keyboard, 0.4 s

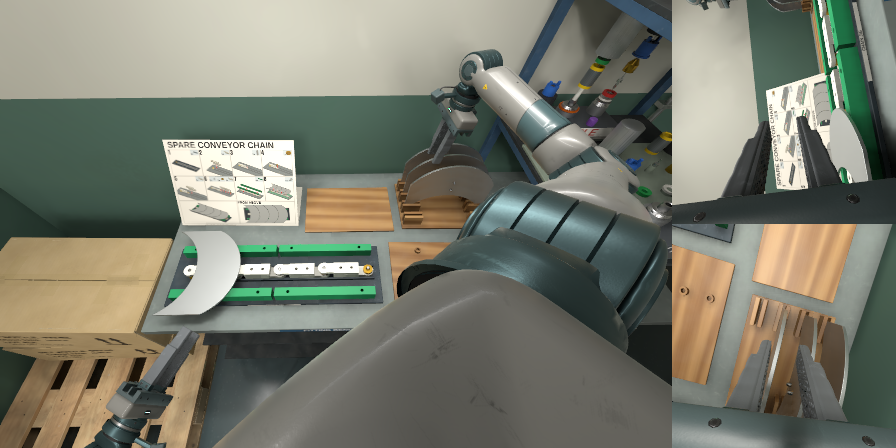R 300 581 672, -12 99 1, -13 -2 99, 30. L -340 687 174, 41 -2 91, 1 100 2, 30. Base. Head -43 54. Camera 851, 0 81 58, 100 0 0

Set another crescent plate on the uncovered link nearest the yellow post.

R> d65 f8 w1 e5 l5
